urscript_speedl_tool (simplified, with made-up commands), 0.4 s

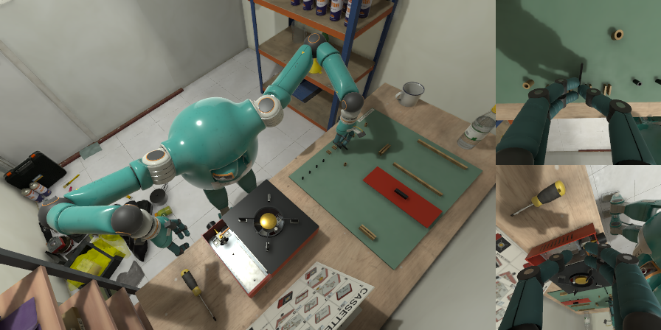R -305 771 241, 25 96 7, -33 2 95, 17, tips 0 -18 145, 12 17 147, -12 16 146. L 287 924 687, 0 100 0, -81 0 -58, 0, tips 0 8 145, 12 -6 146, -12 -8 146. Base. Camera 972, -11 83 54, 99 13 0

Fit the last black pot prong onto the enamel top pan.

right: speedl(in_tool([0.000, 0.000, 0.000, 0.00, 0.00, 0.00]), a=5)
right: rq_move(219)
right: set_thumb([0.000, 0.000, 0.000])
right: set_index([0.000, 0.000, 0.000])
right: set_middle([0.000, 0.000, 0.000])
left: speedl(in_tool([0.000, 0.000, -0.063, 0.00, 0.00, 0.00]), a=5)
left: rq_move(255)
left: set_thumb([0.000, 0.000, 0.000])
left: set_index([0.000, 0.000, 0.000])
left: set_middle([0.000, 0.000, 0.000])
set_base([0.000, 0.000, 0.000])
